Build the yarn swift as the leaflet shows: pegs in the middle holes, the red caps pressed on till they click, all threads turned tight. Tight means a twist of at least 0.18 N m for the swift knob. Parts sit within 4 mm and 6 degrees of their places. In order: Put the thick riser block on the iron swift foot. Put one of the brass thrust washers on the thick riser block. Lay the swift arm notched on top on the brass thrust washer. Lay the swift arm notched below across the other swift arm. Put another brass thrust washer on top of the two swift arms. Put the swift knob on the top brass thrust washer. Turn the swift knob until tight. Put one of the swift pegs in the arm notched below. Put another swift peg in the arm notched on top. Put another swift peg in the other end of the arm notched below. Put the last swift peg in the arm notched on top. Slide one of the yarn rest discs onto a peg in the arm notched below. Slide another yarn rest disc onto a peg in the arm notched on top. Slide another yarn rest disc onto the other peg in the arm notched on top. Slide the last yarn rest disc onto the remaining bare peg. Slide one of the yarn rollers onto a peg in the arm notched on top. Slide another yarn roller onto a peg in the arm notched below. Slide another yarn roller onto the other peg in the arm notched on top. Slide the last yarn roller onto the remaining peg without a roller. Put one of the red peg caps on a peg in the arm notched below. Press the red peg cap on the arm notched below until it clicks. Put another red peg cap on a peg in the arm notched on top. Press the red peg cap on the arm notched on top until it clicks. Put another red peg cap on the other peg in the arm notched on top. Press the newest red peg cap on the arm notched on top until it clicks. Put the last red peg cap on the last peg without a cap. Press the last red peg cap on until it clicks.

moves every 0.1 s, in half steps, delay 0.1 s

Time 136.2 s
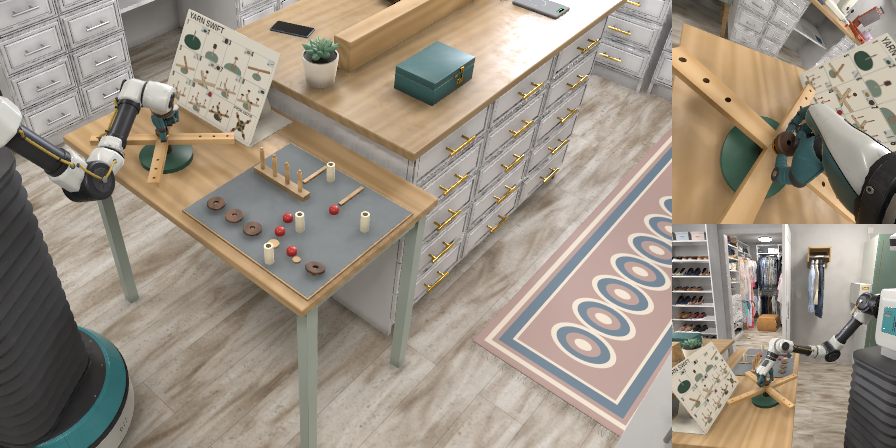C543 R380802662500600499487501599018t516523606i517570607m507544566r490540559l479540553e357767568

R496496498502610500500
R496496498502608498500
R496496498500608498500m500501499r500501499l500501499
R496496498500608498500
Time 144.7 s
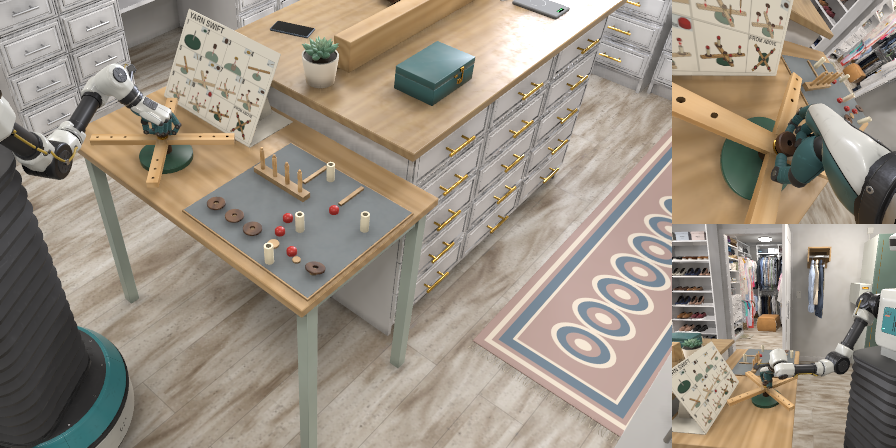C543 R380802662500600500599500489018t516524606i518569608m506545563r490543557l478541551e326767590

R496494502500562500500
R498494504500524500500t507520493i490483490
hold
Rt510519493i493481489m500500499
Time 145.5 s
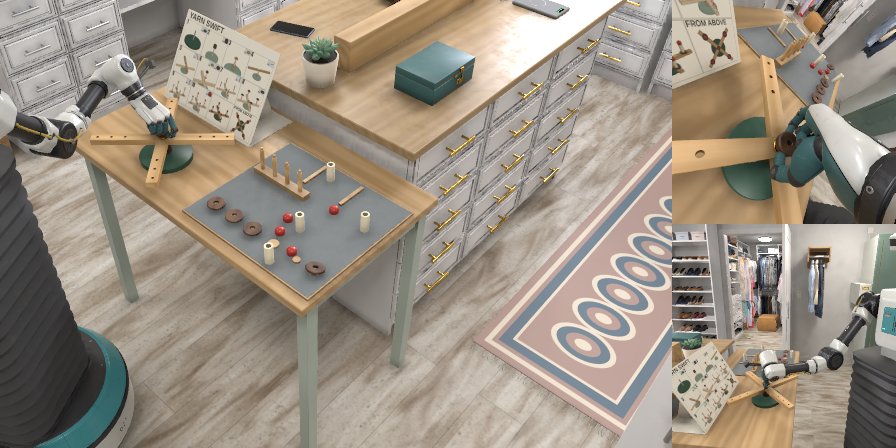C543 R380802662500600500586500450018t518524607i517570608m506545562r490543556l478541551e328759600

R496496496500488500500t496496501i501504500
R498498496500474500500t497492500i500507499m500499503r500499502l500499501
R498496498500450500500i499507499m500499507r500499504l500499503
R500498498500426500500t501496499i498504499m500498507r500497505l501497504
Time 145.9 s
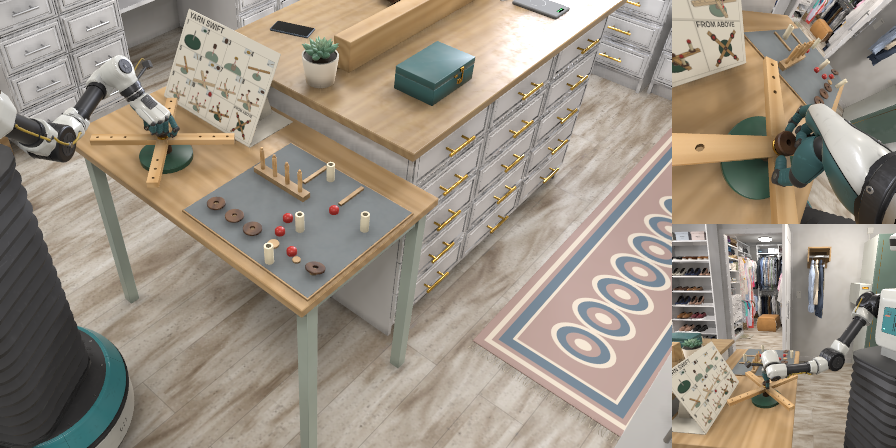C543 R380802662500600500591500459025t514519608i518575608m506545564r490543556l478541551e327762597

R500498498500406500500t502500499i499500499m500500506r500499506l501499505
R500498498500396498500m500500504r500500504
R500496498502390498500i500499500m500501503r500500504l500500503
R498496498502390500500m500500502r500500502
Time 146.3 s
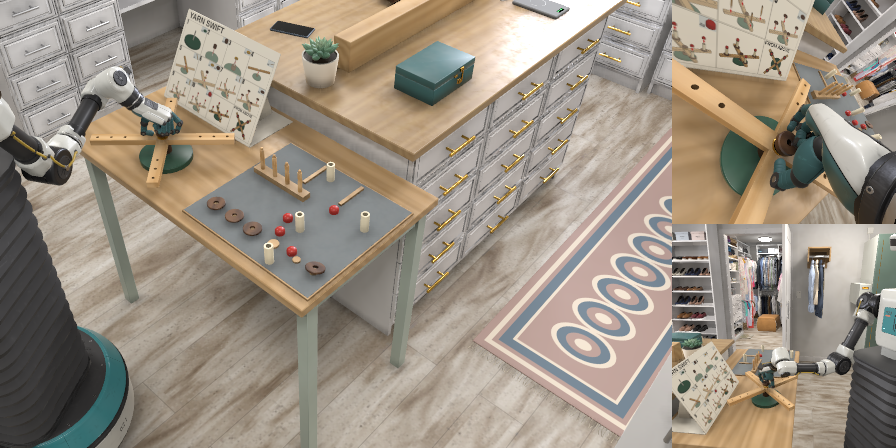C543 R380802662500600499598501519029t515516607i516578607m506543572r490541563l479539557e327770584

R498496498500390500500r500500502l500500502
R498496500500392500500m500500501r500500501
R498498500500392502500
R498498500500392502500
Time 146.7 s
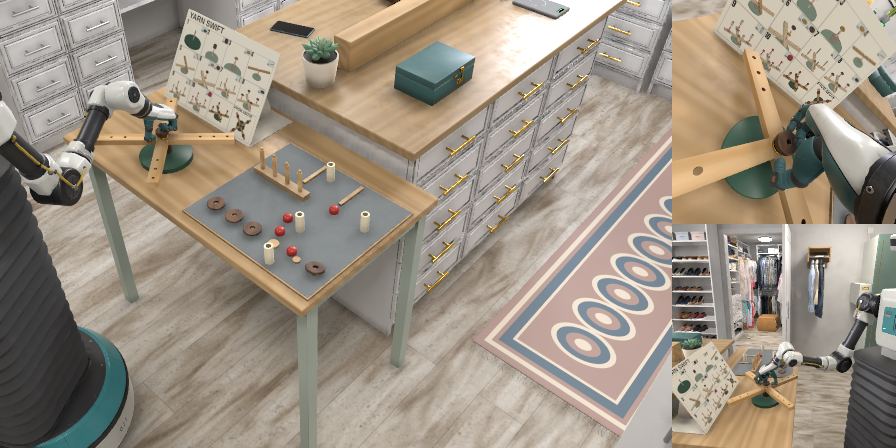C543 R380802661501600499557500582029t516517607i516578607m506543574r490541565l478539559e338774570

R498496500502392502500
R498498500500392502500
R498498500500390502500
R498498500498390504500
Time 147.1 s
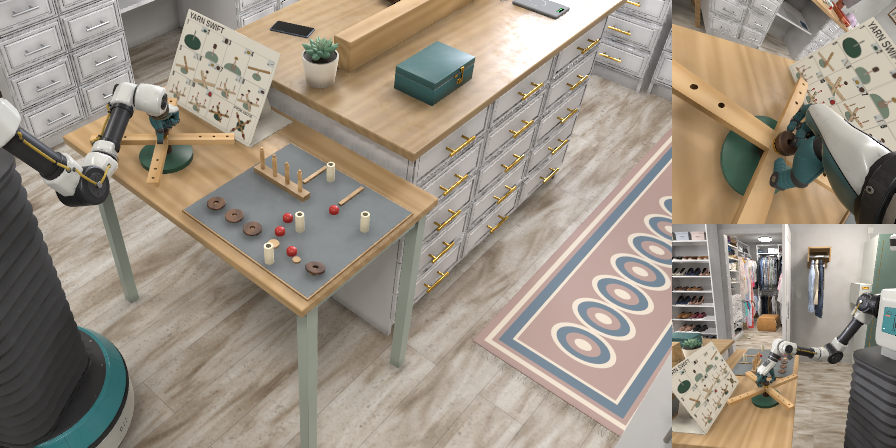C543 R380802662501600500483501599029t516517607i516578607m506543574r490540566l478539559e356768566

R498496500498392504500m500500501
R496496500500418502500
R496496500502458502500
hold
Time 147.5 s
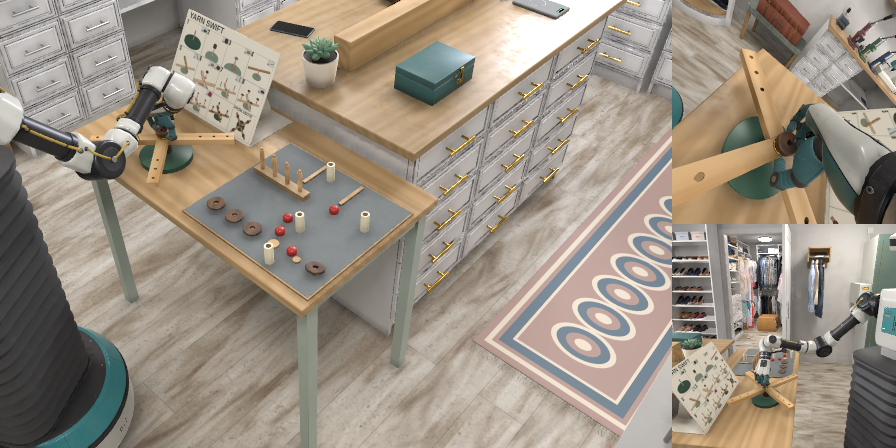C543 R380802662500600500423500564029t516517607i516578607m506543574r490540566l478539559e363759580

R498496496
Rm500501501
Rt501505499i500495500
R498498500498502500500
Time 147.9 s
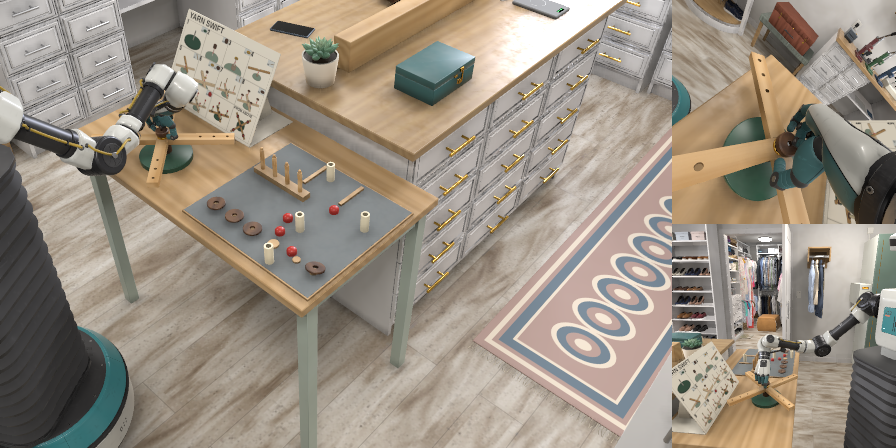C543 R380802662500600501420499560029t516517607i516578607m506544574r490540566l478539559e363758581

R500498502498504500500t501505500i500495500
R500498500500504498500i501495500
R498498500500504498500i500495500
R498498498500504500500t500498500i500499500
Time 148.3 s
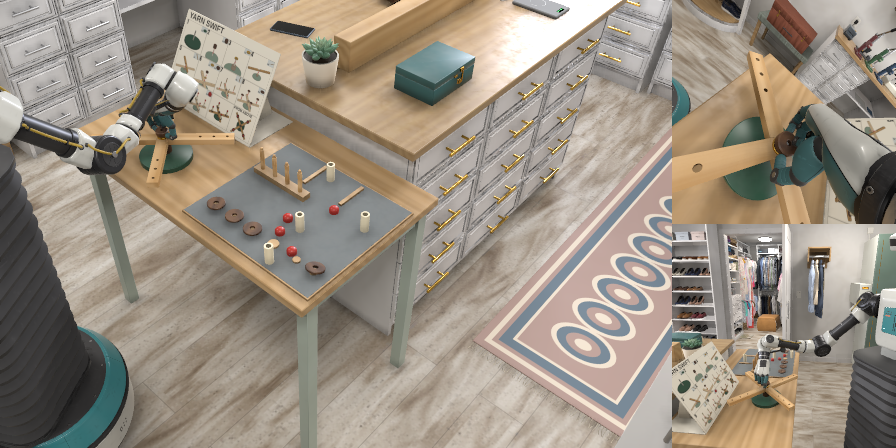C543 R380802662500600500421500561021t517522606i517572607m506544574r490540566l478539559e363758581

R498498498500506500500t500506498i501493497m500500498r500500499l501500499
R498498498500506500500t501515495i503486493m500500497r500500497l501500497
R498498498500510500500t502519494i504481491
R498496498500522500500i503483492m500500497r500500497
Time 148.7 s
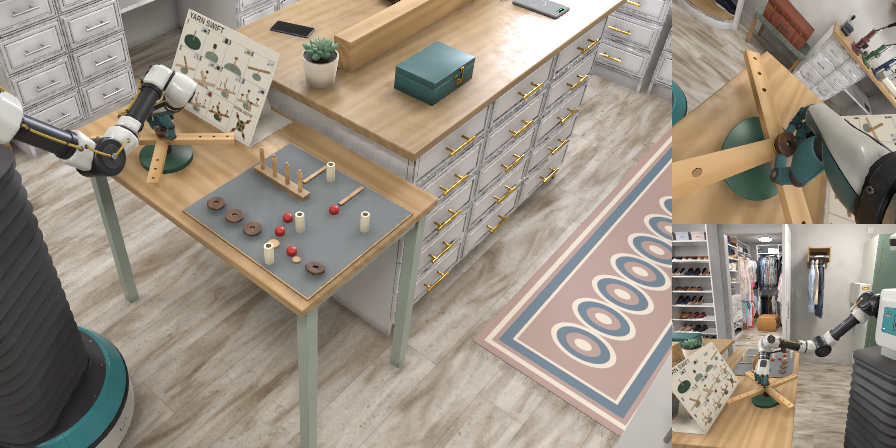C543 R380802662500600500423500564019t516523606i517570607m506544573r490540565l479539558e363759580

R498496498500540500500t502520494i503481492m500500497r500500497l500500498
R498496498500562500500t503520493m500500497l501501498
R498496498502574500500m500500497r500500497l501501498
R498496498502550500500m500500497r500500497l500501498
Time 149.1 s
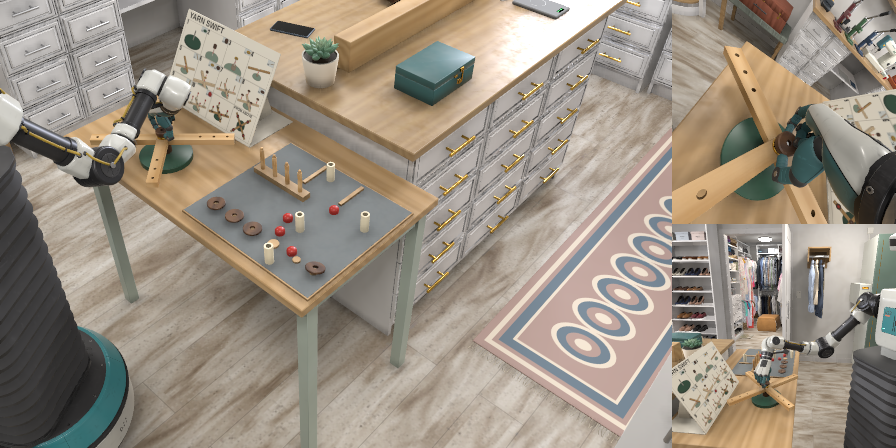C543 R380802662500600499443500582018t514524606i520569607m506544569r490540561l479540555e362762573

hold
Rt507519493i501480491m500500497r500501497l500500498
hold
Rm500500497l500501498
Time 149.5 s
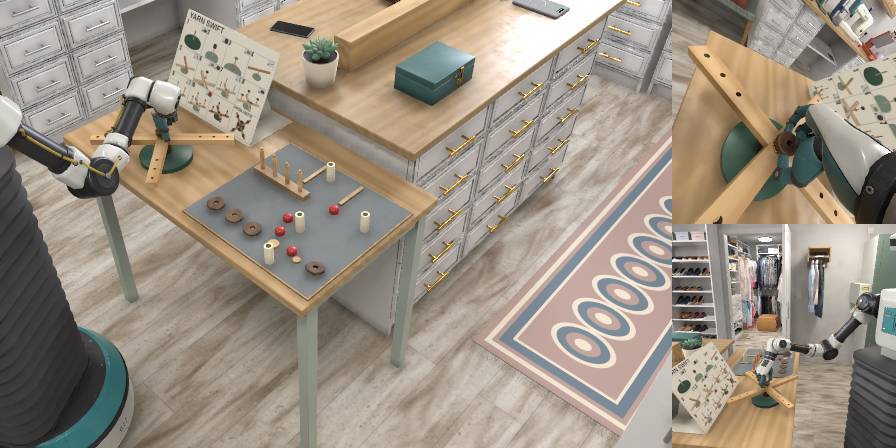C543 R380802662499600500462500593017t513524606i520569607m506544566r490541558l479540553e360765569

R498496498500512500500
R498496498500528500500t508520492m500501499r499501499
R498496498500536498500
R498496498500536498500
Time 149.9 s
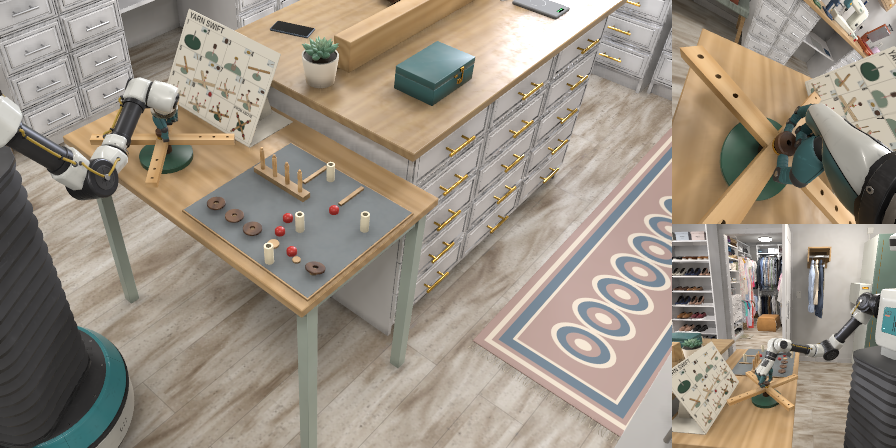C543 R380802662499600500470500595018t514524606i520569607m506544563r490541556l478541551e359766568

R498496498500526500500
hold
R498496498500504500500
hold
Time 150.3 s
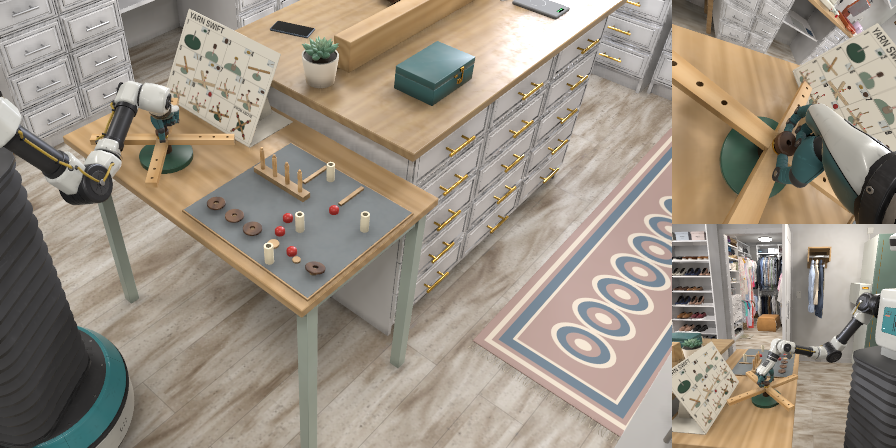C543 R380802662500600500487500599018t514524606i520569607m506545563r490542556l478541551e356768566

hold
Rt506514495i500485494r500501500
Rt502504499i500495499
Rt500499500i500501500r500499500
Rt500496501i501503500r500499500
R498498500t500494501i500505500m500500501
Rt500492501i499507500m500499505r500498503l501498502
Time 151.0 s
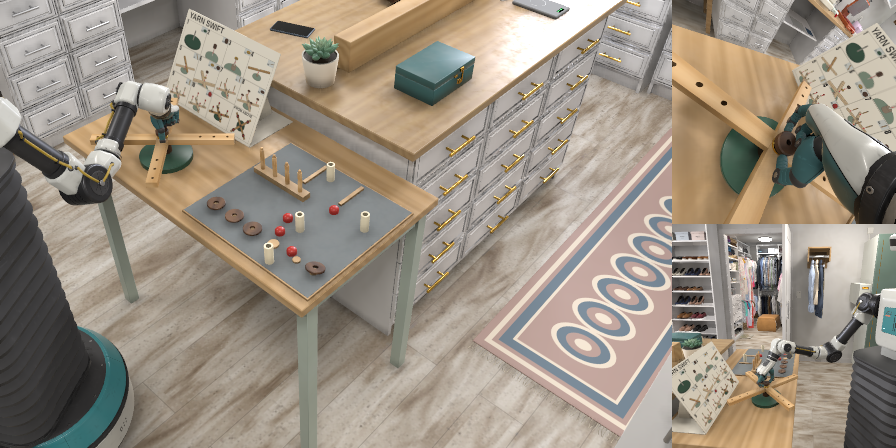C543 R380802662500600500487500599022t514521607i520572608m506545563r490541556l478541551e356768566

Rt501496500i496506500m500498507r500499506l500498505
Rt502499499i497503499m500498508r500499505l500499504
Ri498500499m500500506l500499503
Ri499499500r500501504l500500502
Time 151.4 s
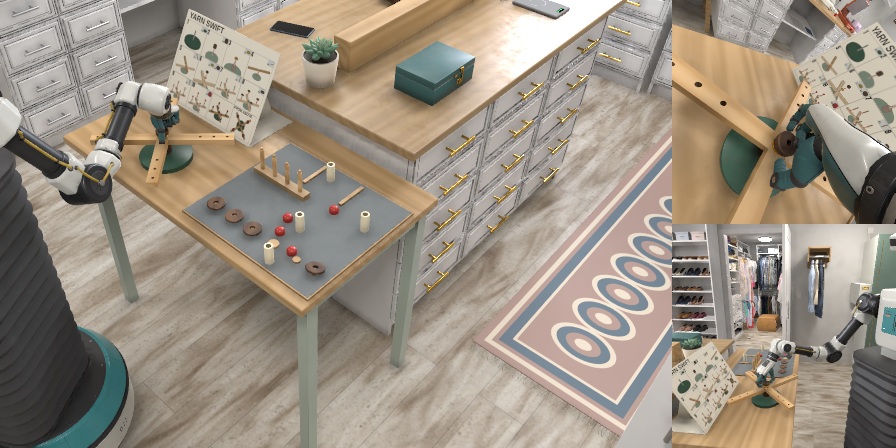C543 R380802662500600500488500599029t515516607i517578607m506543571r490540561l478540555e356768566

hold
Rm500500501l501500502
Rr500500502l501500502
Rt500501500i500499500l501500503
R498496498500502500500t500505500i500495500l500500502
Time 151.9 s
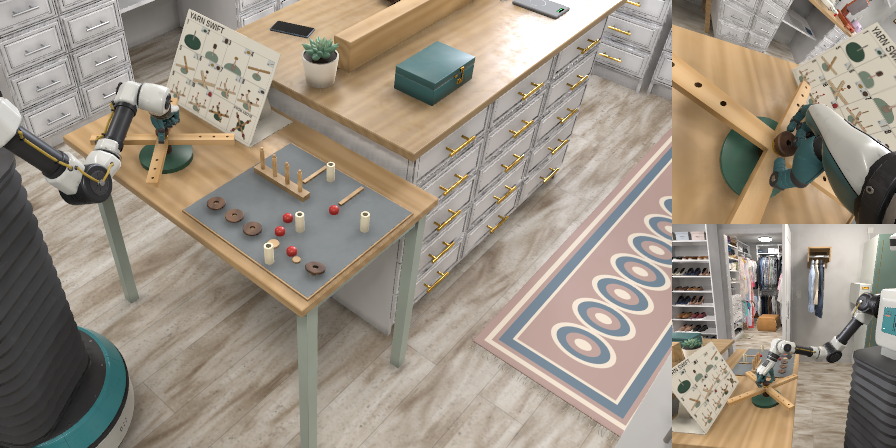C543 R380802662500600500488500599029t516517607i516577608m506544574r490541565l479539558e356768566

Rt501505500
R498498498500504500500t501505500i501495500
R498498498500504498500i501495500
R498496498500504498500t500499500i500499500
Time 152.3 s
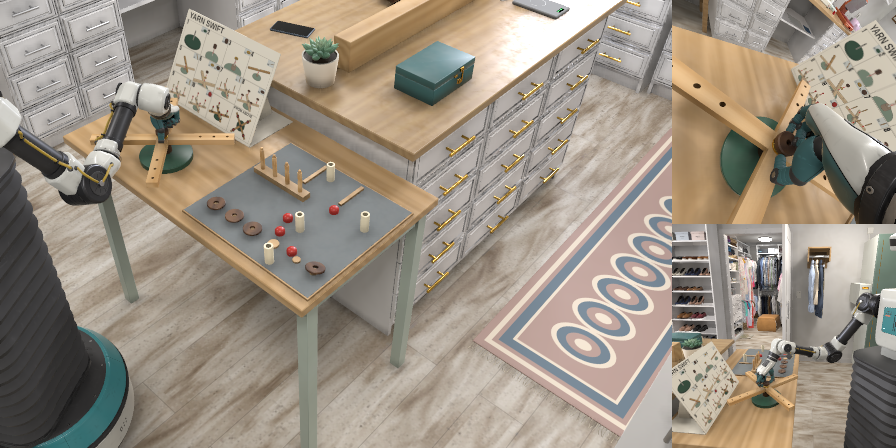C543 R380802662499600500490500599021t517522607i517572608m506544574r490541566l478539560e355769566

R498498498500504500500t500505498i501492497m500500499r500500499l500500499
R498498498500506500500t501513495i502485493m500500497r500500497l501500497
R498496498500508500500t502519493i504481490
R498496498500516500500t502518494i504482491m500500497r500500497l501501497
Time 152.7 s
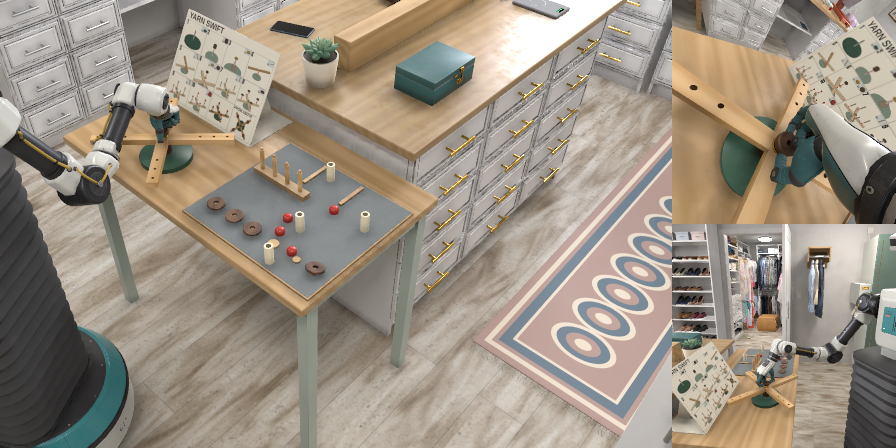C543 R380802662500600500493500600019t516523606i517570607m506544572r490541564l479539558e355769566

R498496498500530500500t502519493i504480491m500500497r500500497l501501497
R498494498500542500500m500500497
R496494498500550500500t503516495i501483493m500500497r500500497l500500498
R496494498500540498500t504518494i500481492m500500497r500500497l500500498
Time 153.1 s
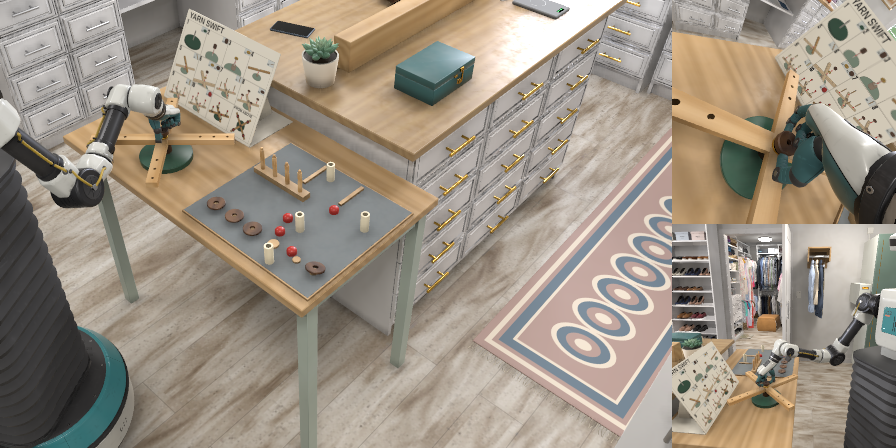C543 R380802662499600500516500599017t514524606i520569607m506544568r490541561l479540555e350771566

R498496498500520498500t507519493i500481491m500500497l500500498
R500496498m500500497r500501497l500501498
Rm500500497
hold
